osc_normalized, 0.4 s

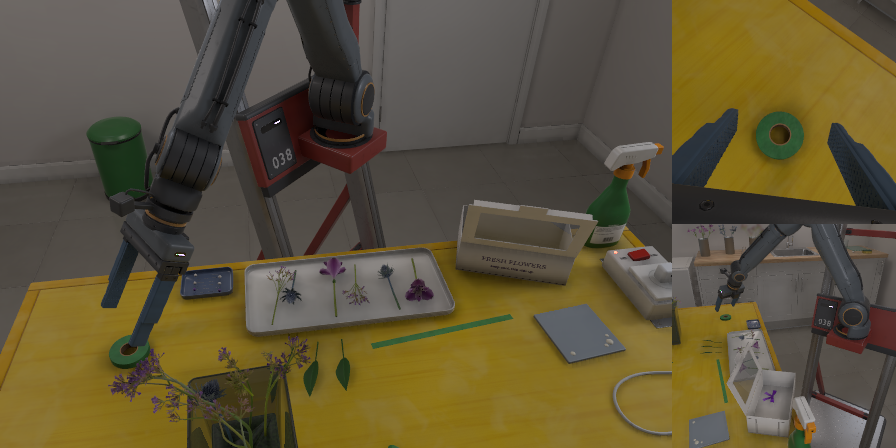R 135 -683 77, -12 -56 -82, -98 21 -1, 94. Camera 744 -954 707, -47 64 -61, 81 59 0

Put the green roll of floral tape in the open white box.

[0.000, -0.014, -0.064, 0.000, 0.000, 0.000, -0.41]
